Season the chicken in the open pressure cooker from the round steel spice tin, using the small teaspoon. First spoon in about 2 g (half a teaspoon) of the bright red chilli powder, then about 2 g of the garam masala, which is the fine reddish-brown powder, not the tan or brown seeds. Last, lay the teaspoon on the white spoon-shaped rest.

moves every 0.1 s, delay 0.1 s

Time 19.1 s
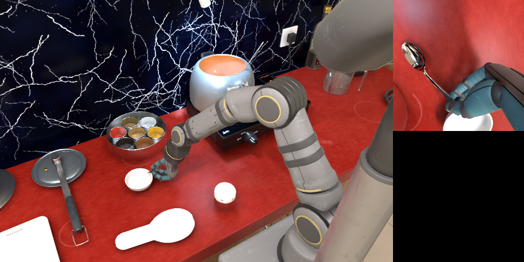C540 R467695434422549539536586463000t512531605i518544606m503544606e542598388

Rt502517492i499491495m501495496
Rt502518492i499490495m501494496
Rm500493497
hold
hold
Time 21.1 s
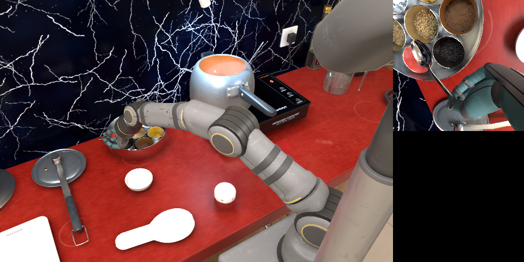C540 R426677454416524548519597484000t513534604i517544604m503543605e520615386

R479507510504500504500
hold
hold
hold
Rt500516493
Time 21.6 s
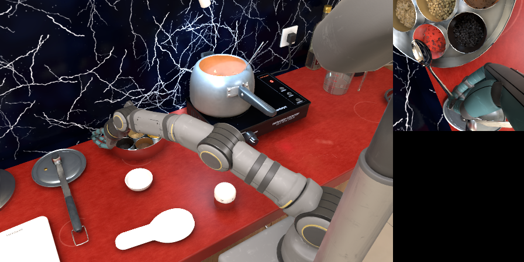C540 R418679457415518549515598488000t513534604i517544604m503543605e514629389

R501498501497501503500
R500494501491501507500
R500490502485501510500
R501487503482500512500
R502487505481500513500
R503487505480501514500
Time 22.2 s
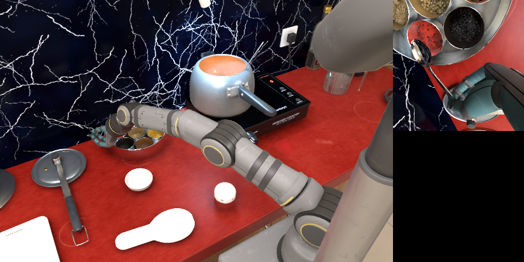C540 R418677457414517548505597475000t513534603i517544604m503543605e517629392

R503488506480501514500
R504489507480501515500
R505491508481500515500
R506492509481500515500
R506496510481501514500
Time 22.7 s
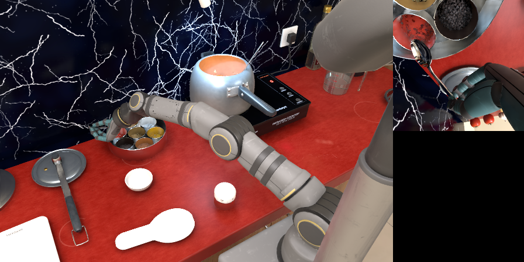C540 R419673460411512545486585450000t512534603i517544604m503543605e522631400

R507503512481502514500
R507511511484503513500
R506519509489503510500
R504521506496502503500
R502520503505501496500
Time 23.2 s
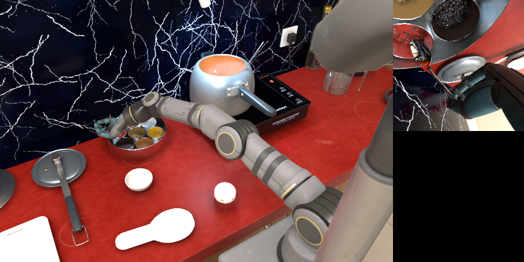C540 R421675464411506545470567432000t512534603i517544604m503543605e526639406

R501516501511500491500
R502511502512500490500
R505508505510500492500
R507505508507500494500
R507502507506500495500
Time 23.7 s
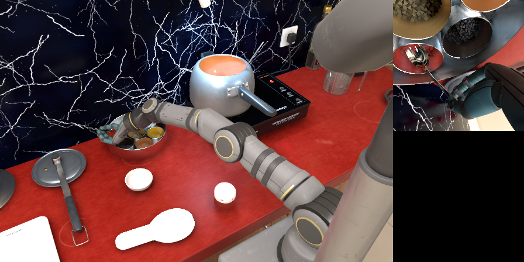C540 R422681465412509546476576440000t512534603i517544604m503544605e524640405

R503498503507501494500
R498494500505501497500
R493489497499502503500
R490487497493504509500
R488486498488505514500
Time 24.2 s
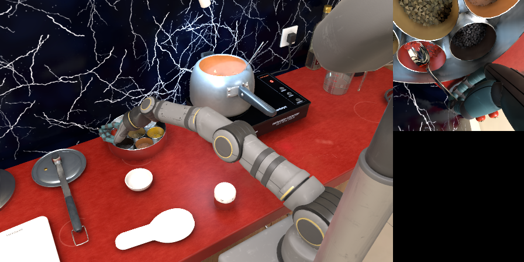C540 R422681466413510548479581445000t512535603i517544604m503544605e524638404

R490492500490504513500
R495503501495502507500
R501511502502501500500
R504511503506501496500t502515494m501492496
R507508506506500495500
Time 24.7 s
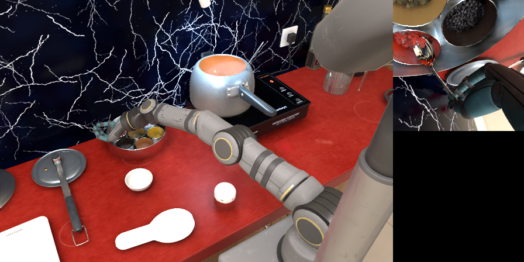C540 R419679466414504551467572439000t512535603i517544604m503544605e523642404

R510504508
R509501508503499497500i500492497m500492495
R505498504505498494500
R502494497504497493500
R502490490498495496500m501494497
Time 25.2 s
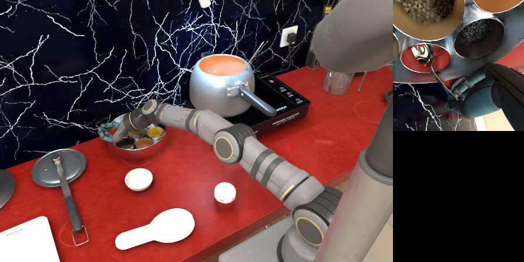C540 R422681468414506551472578444000t512535603i518543604m502544605e524641405

R504487486491494501500t503511495i499492496m501497499
R507487485485493505500
R506493486487495506500
R504503491495500504500m501496498
R500511494505505501500
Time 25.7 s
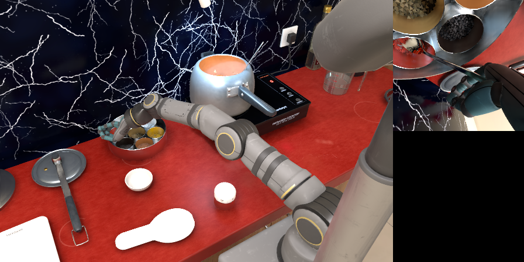C540 R423677463411510544476572434000t512540602i519541604m503541604e526637405

R498513496513510499500t503508497i498494498m501497499
R499513497515510497500t501499500i499500500m500499500
R501510500514507496500t501496501i499502501m500501501
R504507505508500494500
R506501511500493493500t500498500
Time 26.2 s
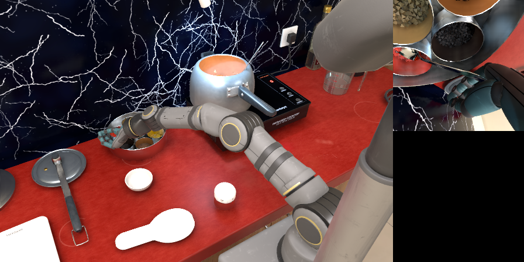C540 R423682462415505553471580447000t512538602i519543605m503542605e527630404

R507498510496489490500t500499500
R505496506498490489500
R501494500503492489500i500499500m500499500
R499494497508494490500
R497496495512494490500i500498499
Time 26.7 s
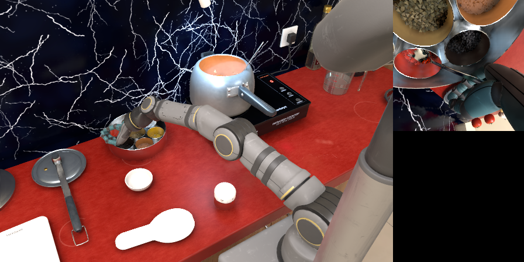C540 R424682464411516544488583445000t512536602i518544605m504542605e523637403

R497497493514492489500
R497498492516491488500
R498499492517490487500
R498499491518490487500t500501501
R498500491518491488500
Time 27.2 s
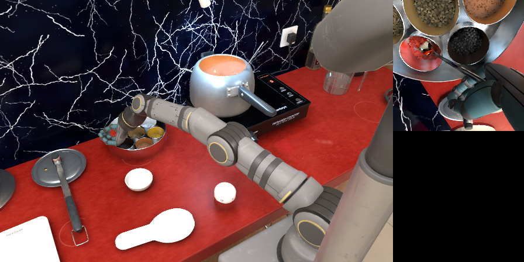C540 R423681461410522537507592462000t512536603i518543605m504542605e520637399

R499501491518491488500
R499501491519491488500i499498500
R500500493516493489500t500501500
Rt501502499m500499499
R501499499504498497500i500497499m500498499
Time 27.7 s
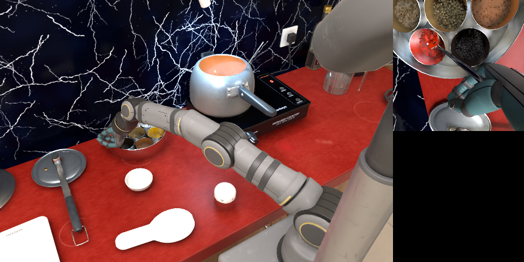C540 R422682457410529532527596489000t512536604i518544605m504542605e516633394

R501500500
hold
Rt500502500
hold
hold
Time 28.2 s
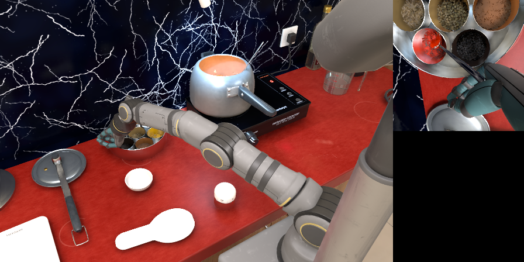C540 R422682457410530531530595493000t512536603i518543605m503541605e516632393

hold
hold
hold
hold
hold
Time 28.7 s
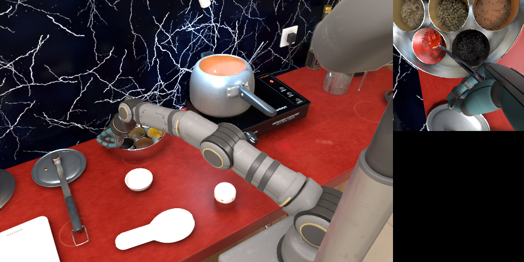C540 R422682457410530531530595492000t512536604i518543605m503541605e516632393

hold
hold
hold
hold
hold
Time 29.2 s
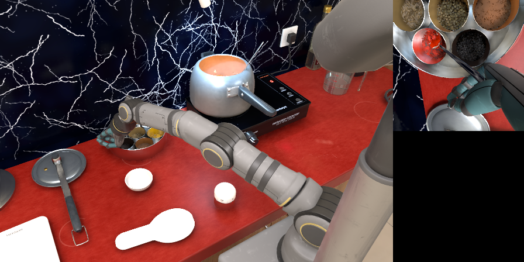C540 R422682457410530531530595492000t512536604i518543605m503541605e516632393

hold
hold
hold
hold
hold
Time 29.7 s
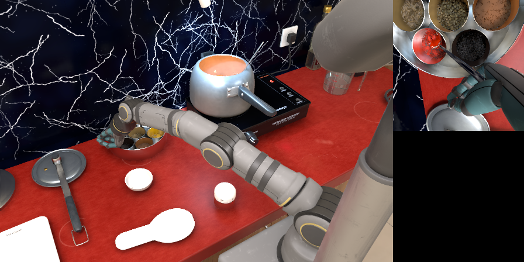C540 R422682457410530531530595492000t512536604i518543605m503541605e516632393

hold
hold
hold
hold
hold
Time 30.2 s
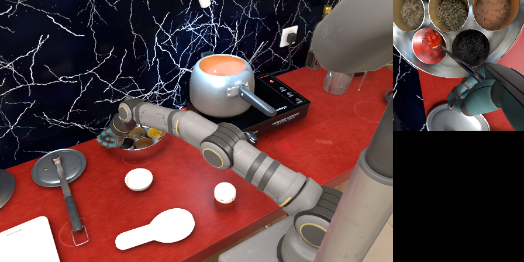C540 R422682457410530531530595492000t512536604i518543605m503541605e516632393

hold
hold
hold
hold
hold
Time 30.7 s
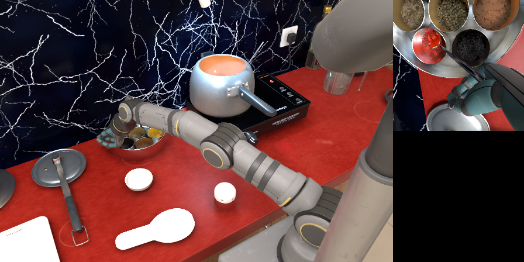C540 R422682457410530531530595492000t512536604i518543605m503541605e516632393

hold
hold
Rt500502499
hold
hold
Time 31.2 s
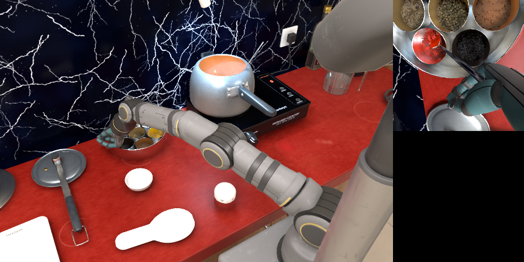C540 R422682457410530531530595492000t512536604i518543605m503541605e516632393

hold
hold
hold
hold
hold
hold
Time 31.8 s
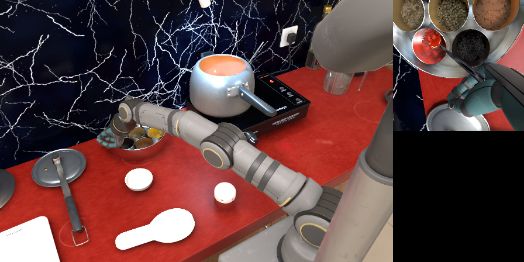C540 R422682457410530531530595492000t512536604i518543605m503541605e516632393

hold
hold
hold
hold
hold
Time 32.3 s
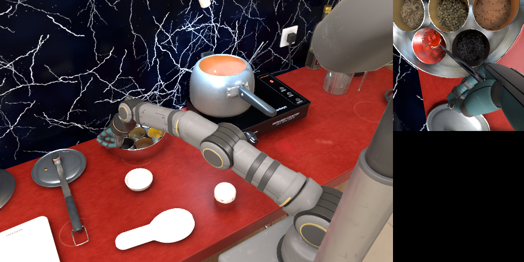C540 R422682457410530531530595492000t512536604i518543605m503541605e516632393

hold
hold
hold
hold
hold
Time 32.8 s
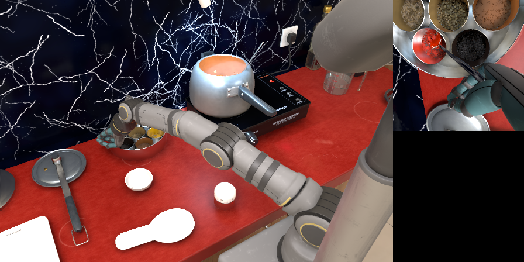C540 R422682457410530531530595492000t512536604i518543605m503541605e516632393

hold
hold
hold
hold
hold
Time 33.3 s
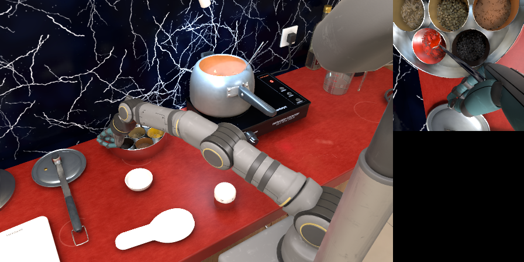C540 R422682457410530531530595492000t512536604i518543605m503541605e516632393

hold
hold
hold
hold
hold
hold
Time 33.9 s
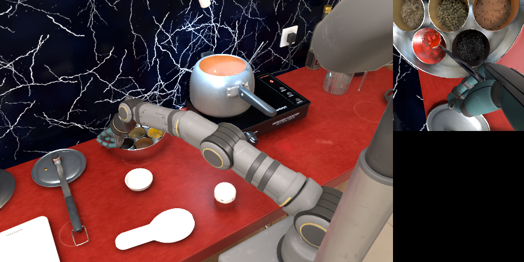C540 R422682457410530531530595492000t512536604i518543605m503541605e516632393

Rt500501499
hold
hold
hold
Rt500502500
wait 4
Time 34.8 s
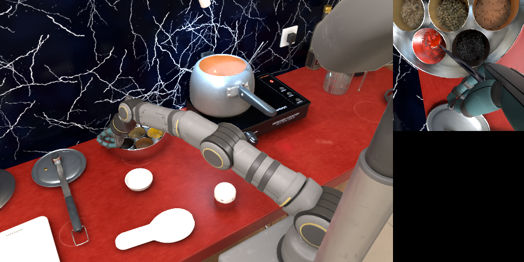C540 R422682457410530531530595492000t512536604i518543605m503541605e516632393

hold
hold
hold
hold
hold
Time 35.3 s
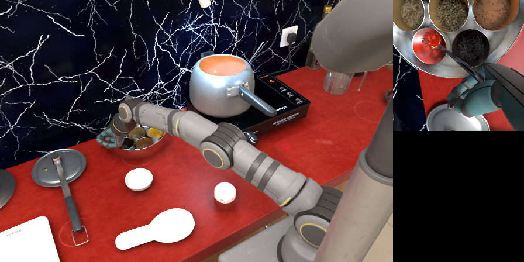C540 R422682457410530531530595492000t512536604i518543605m503541605e516632393

hold
hold
hold
hold
hold
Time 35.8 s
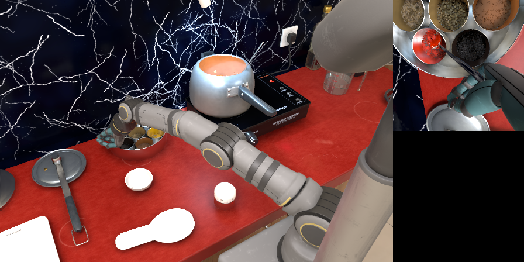C540 R422682457410530531530595492000t512536604i518543605m503541605e516632393

hold
hold
hold
hold
hold
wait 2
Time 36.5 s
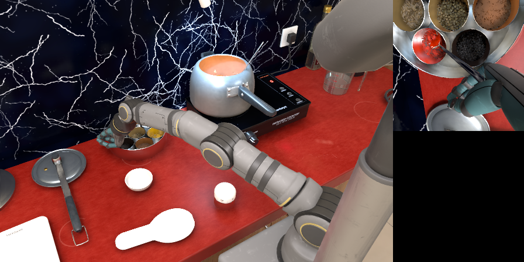C540 R422682457410530531530595492000t512536604i518543605m503541605e516632393

hold
hold
hold
hold
hold
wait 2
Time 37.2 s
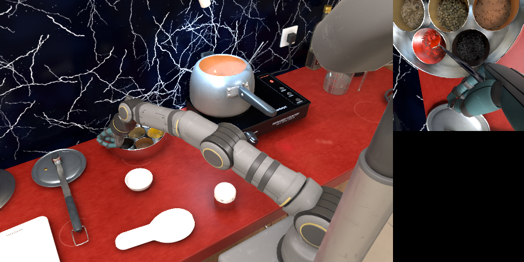C540 R422682457410530531530595492000t512536604i518543605m503541605e516632393

hold
hold
hold
hold
hold
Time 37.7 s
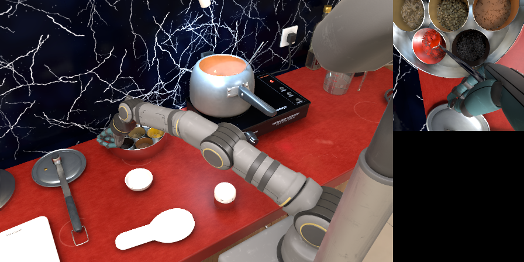C540 R422682457410530531530595492000t512536604i518543605m503541605e516632393

hold
hold
hold
hold
hold
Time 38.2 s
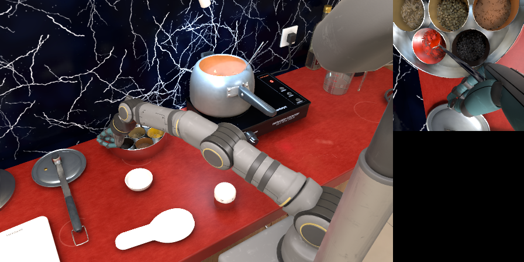C540 R422682457410530531530595492000t512536604i518543605m503541605e516632393

hold
hold
hold
hold
hold
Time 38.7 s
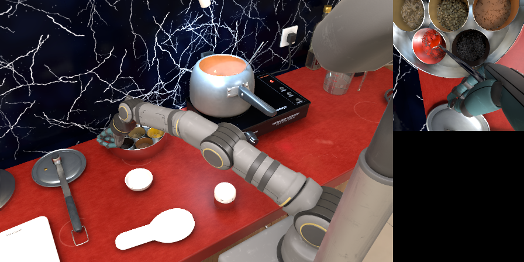C540 R422682457410530531530595492000t512536604i518543605m503541605e516632393

hold
hold
hold
hold
hold
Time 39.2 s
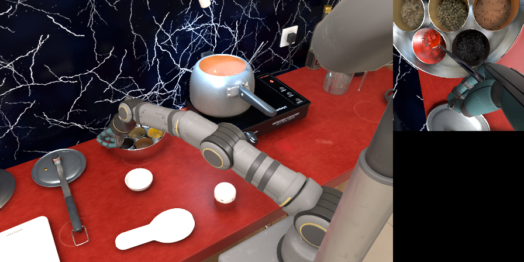C540 R422682457410530531530595492000t512536604i518543605m503541605e516632393

hold
hold
hold
hold
hold
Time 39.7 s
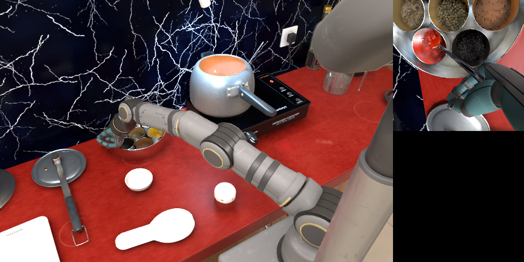C540 R422682457410530531530595492000t512536604i518543605m503541605e516632393

hold
hold
hold
hold
hold
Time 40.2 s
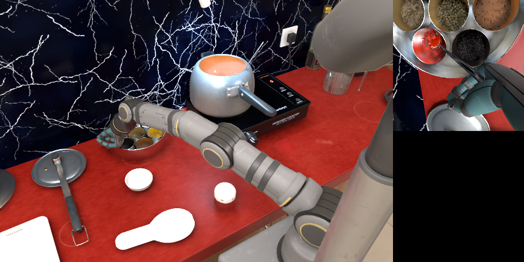C540 R422682457410530531530595492000t512536604i518543605m503541605e516632393

hold
hold
hold
hold
Rt500502499
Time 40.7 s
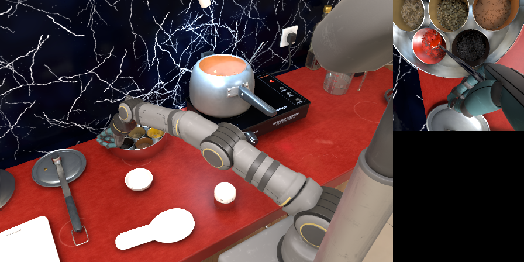C540 R422682457410530531530595492000t512536604i518543605m503541605e516632393

hold
hold
hold
hold
hold
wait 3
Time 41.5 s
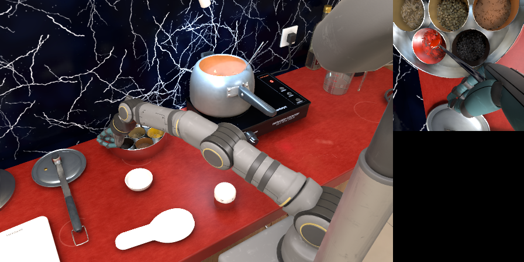C540 R422682457410530531530595492000t512536603i518543605m503541605e516632393

hold
R497497502501503505500
R493494503502506511500t500501500i500499500m500501500
R488492505503509516500t500496500i500504500m500506500
R485492506503510519500t500491501i501509501m500510501
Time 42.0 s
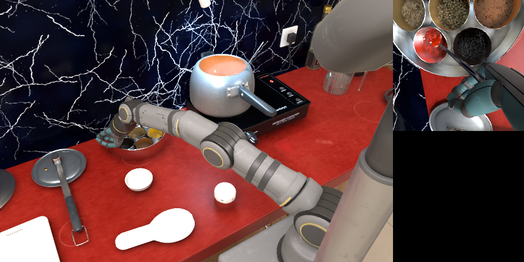C540 R421682458410526534525596493000t512536603i518543605m503541605e516631393

R483493508503511520500t500491501i501509500m500510500
R482494509502512520500t501493501i499506500
R483495510502513520500m500503500
R484496510502513519500
R486499509503512517500
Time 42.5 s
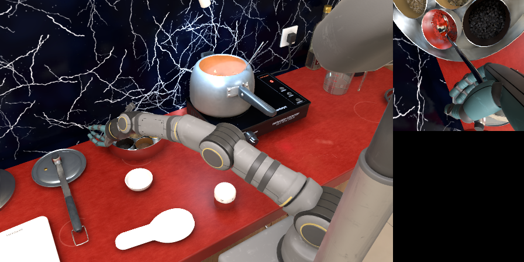C540 R414678461413500549497600495013t512527605i518552606m503552605e515632392

R488501507502510515500
R492503503502507510500
R495506500
R498508498498502503500
R499510497496501501500
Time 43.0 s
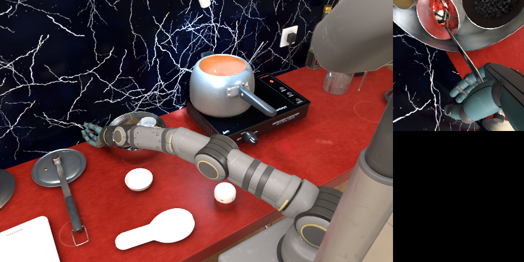C540 R409678464421483559479598499014t513526605i518552606m503553605e513640391

hold
hold
R501501499
hold
hold
